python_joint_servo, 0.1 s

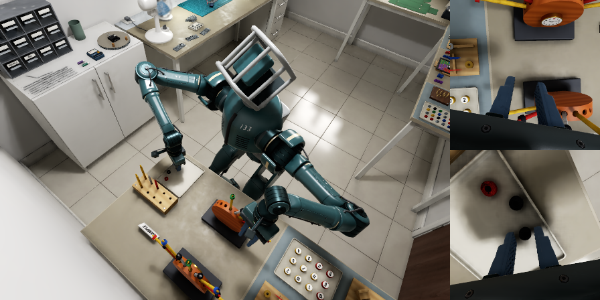R joints 112 33 -120 123 -84 66 -90, 354 -114 26, 0 -1 -100, -10 -99 0, 27. L joints 135 84 -101 121 -81 100 -143, 373 369 241, 34 0 -94, -1 -100 0, 30. Torso joints 273. Base. Camera 610 473 1036, -40 -42 -81, -78 62 7
right.servo_j([1.946, 0.573, -2.102, 2.146, -1.471, 1.143, -1.571])
right.gripper.move(0.027)
left.servo_j([2.348, 1.465, -1.769, 2.117, -1.411, 1.740, -2.489])
left.gripper.move(0.030)
torso.move(0.273)
base.move(0.000, 0.000, 0.000)

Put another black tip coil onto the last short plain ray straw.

right.servo_j([1.931, 0.570, -2.110, 2.144, -1.491, 1.132, -1.564])
left.servo_j([2.349, 1.465, -1.768, 2.116, -1.410, 1.741, -2.489])
